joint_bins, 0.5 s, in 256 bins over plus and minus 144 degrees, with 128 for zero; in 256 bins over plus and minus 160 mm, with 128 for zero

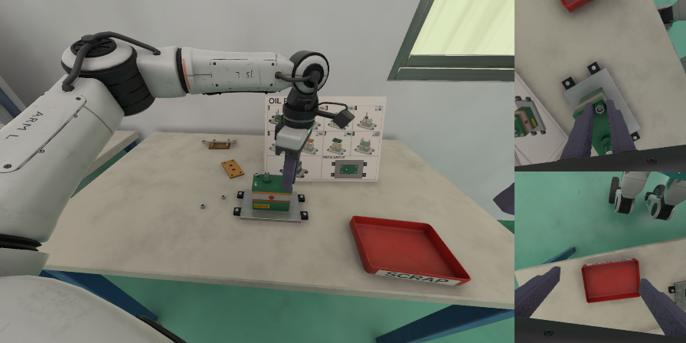R joints 145 47 -116 96 -52 103 -135, 400 -259 273, 0 1 -100, 0 100 1, 128. L joints 112 22 -103 83 -69 89 -34, 497 95 121, 0 0 -100, -100 4 0, 21. Torso joints 298. Base. Head 24 38. Camera 149 35 429, 72 32 -62, 40 -92 0

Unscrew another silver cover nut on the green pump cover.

128 128 128 128 128 128 128 255 125 129 133 128 124 131 74 42 128 128 128 128 128 128
